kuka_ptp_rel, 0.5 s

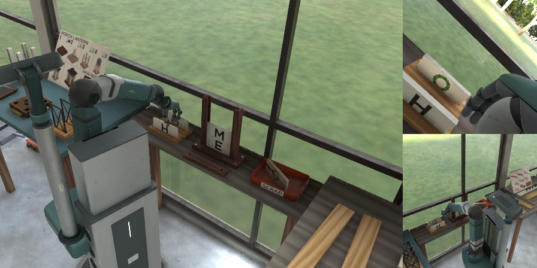R joints 78 -4 124 23 0, 168 -443 127, 0 -1 -100, 21 -98 0, 29, tips 15 25 124, 21 69 126, 4 69 125. Torso joints 413. Base. Camera -988 421 1118, 59 -54 -59, -66 -75 3

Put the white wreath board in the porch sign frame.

PTP_REL {A1 0.16, A2 -0.05, A3 0.03, A4 0.01, A5 -0.08}
SET_base({forward 71.3, left 0.0, turn_left -0.01})
